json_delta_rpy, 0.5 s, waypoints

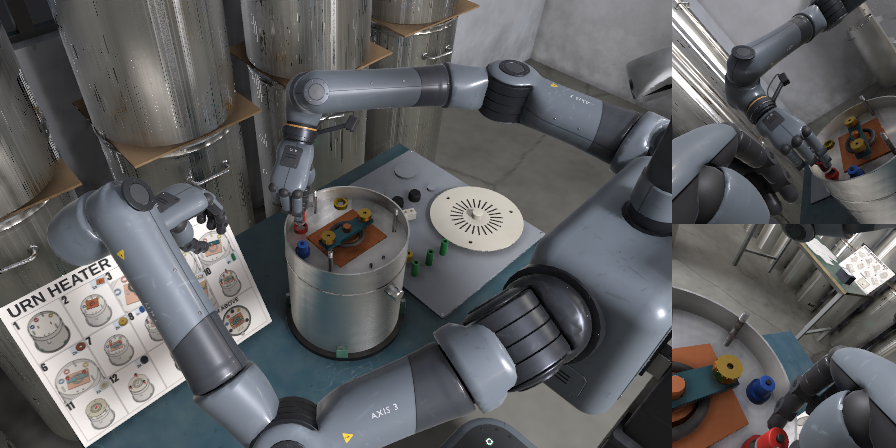R 557 165 268, 1 0 -100, -49 87 0, 5, tips 16 31 123, 25 59 125, 6 45 63, -14 43 56. L 523 367 373, 10 -33 -94, -26 90 -35, 20, tips 17 -29 123, 25 -65 125, 6 -65 124, -14 -66 121. Base. Camera -51 624 991, 52 -48 -70, -67 -74 0

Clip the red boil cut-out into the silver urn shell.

{"right": {"position": {"x": 0.5, "y": 0.4, "z": -13.5}, "grip": 0.00, "thumb": {"thumb_x": 4.3, "thumb_y": 17.9, "thumb_z": -5.3}, "index": {"index_x": -1.0, "index_y": -18.0, "index_z": -7.3}, "middle": {"middle_x": 0.0, "middle_y": 0.0, "middle_z": -0.1}, "ring": {"ring_x": 0.2, "ring_y": 0.1, "ring_z": 0.0}}, "left": {"position": {"x": -0.1, "y": 0.0, "z": 0.1}, "thumb": {"thumb_x": -0.1, "thumb_y": 0.8, "thumb_z": 0.5}, "index": {"index_x": -0.4, "index_y": 0.1, "index_z": 0.2}, "middle": {"middle_x": 0.0, "middle_y": -0.2, "middle_z": 0.1}, "ring": {"ring_x": -0.4, "ring_y": 0.1, "ring_z": 0.0}}}
